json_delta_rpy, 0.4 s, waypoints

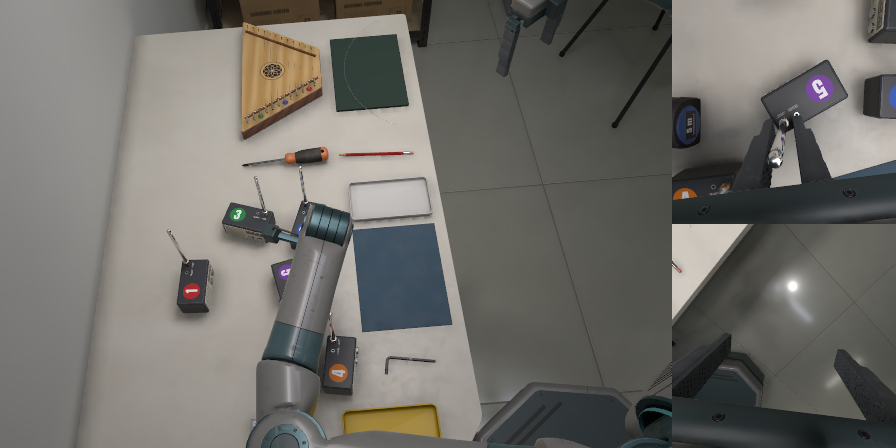R 721 -334 213, 0 0 -100, 0 -100 0, 128. L 654 332 70, 16 16 -97, 71 -71 0, 23. Camera 228 550 1126, 41 -30 -86, -64 -77 -4

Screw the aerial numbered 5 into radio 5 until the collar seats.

{"right": {"position": {"x": 0.1, "y": -0.1, "z": -0.2}, "rotation": {"roll": 0.0, "pitch": -0.1, "yaw": 0.0}}, "left": {"position": {"x": 8.1, "y": -1.9, "z": 0.2}, "rotation": {"roll": 0.4, "pitch": -0.2, "yaw": 63.7}}}
